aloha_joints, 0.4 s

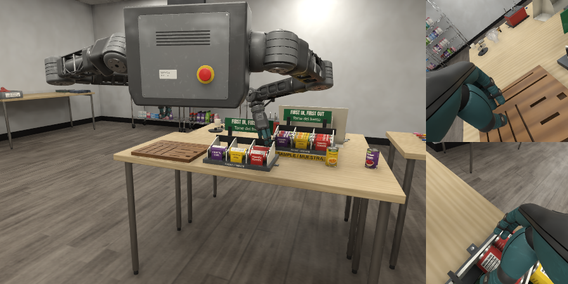R joints 77 33 -97 84 -92 101 51, 500 -221 122, 26 -22 -94, -96 -14 -24, 71, tips 15 4 124, 24 90 126, 7 90 126, -10 40 66. L joints 46 77 -57 122 51 -51 42, 519 300 222, 10 -4 -99, -97 20 -10, 16, tips 15 -31 125, 24 -62 126, 6 -62 126, -10 -40 66. Torso joints 397. Base. Camera -834 -244 431, 95 21 -24, 21 -98 0
[0.809, 1.340, -0.997, 2.128, 0.885, -0.885, 0.728, 0.17, 0.015, -0.031, 0.125, 0.024, -0.062, 0.126, 0.006, -0.062, 0.126, -0.010, -0.040, 0.066, 1.341, 0.583, -1.687, 1.471, -1.600, 1.757, 0.887, 0.74, 0.015, 0.004, 0.124, 0.024, 0.090, 0.126, 0.007, 0.090, 0.126, -0.010, 0.040, 0.066, 0.397, 0.000, 0.000, 0.000]

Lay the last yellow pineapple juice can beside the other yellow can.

[0.810, 1.340, -0.997, 2.127, 0.885, -0.885, 0.728, 0.17, 0.015, -0.031, 0.125, 0.024, -0.062, 0.126, 0.006, -0.062, 0.126, -0.010, -0.041, 0.066, 1.388, 0.635, -1.838, 1.555, -1.829, 1.825, 0.879, 0.74, 0.015, 0.003, 0.124, 0.024, 0.090, 0.126, 0.007, 0.090, 0.126, -0.010, 0.040, 0.066, 0.397, 0.000, 0.000, 0.000]
